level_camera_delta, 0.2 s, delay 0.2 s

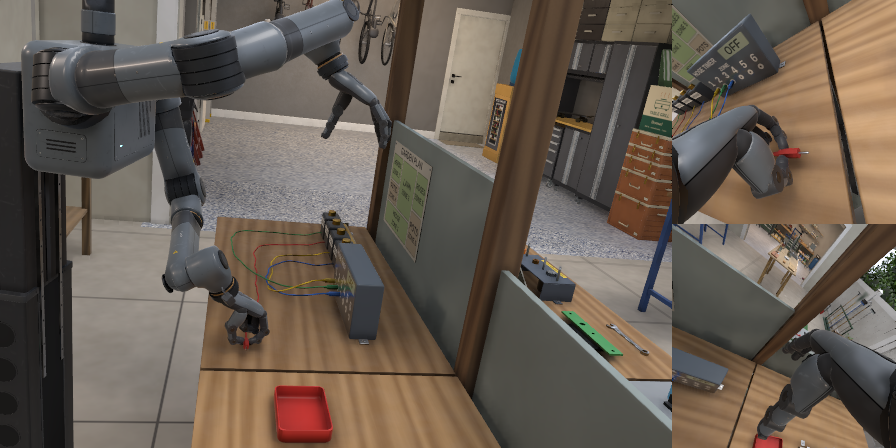R 63 194 1227, 0 100 0, 100 0 -6, 96, tips 17 -13 122, 29 106 123, 6 107 125, -18 107 121. L -120 689 1192, -2 100 -6, -78 -5 -62, 0, tips 16 -34 107, 25 -55 108, 6 -44 65, -13 -41 57. Base. Camera 705, 4 30 95, 99 -13 0

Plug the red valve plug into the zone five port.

R500500500500500500500t500500500 L517470524491471507500t504488494i499512493m500500499r500499499 B500500500
